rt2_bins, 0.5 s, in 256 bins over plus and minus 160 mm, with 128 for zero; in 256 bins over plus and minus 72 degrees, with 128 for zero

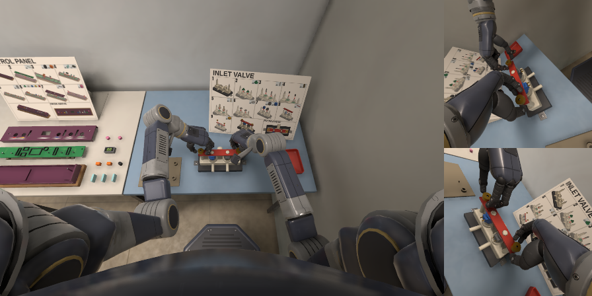R 453 -69 128, 0 0 -100, 85 52 -1, 31, tips 15 23 124, 24 70 126, 7 70 125, -10 42 63, -21 38 57. L 451 85 129, 0 -1 -100, -4 100 -1, 31, tips 15 -24 124, 24 -70 126, 6 -70 126, -10 -41 63, -22 -40 57. Base. Head 0 62. Camera 98 0 817, 47 0 -88, 0 -100 0

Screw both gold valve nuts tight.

0 128 128 129 128 128 217 171 128 128 128 128 128 128 128 128 128 128 128 129 128 129 128 128 129 127 129 128 216 173 128 128 128 128 128 128 128 128 128 128 128 129 128 128 128 128 128 128 128 128
